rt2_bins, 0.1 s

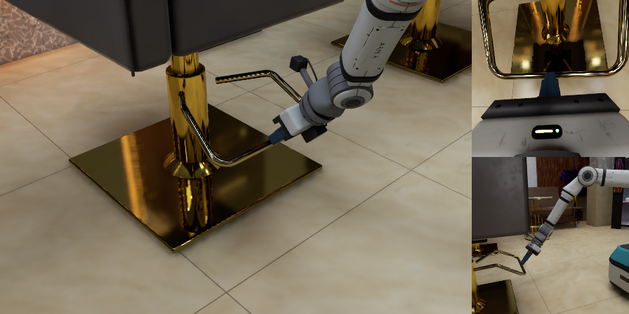R 762 -285 218, 67 9 -73, 7 -100 -6, 0. Camera 93 382 791, 64 -54 -55, -65 -76 -3

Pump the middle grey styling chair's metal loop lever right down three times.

0 127 128 141 128 128 128 254
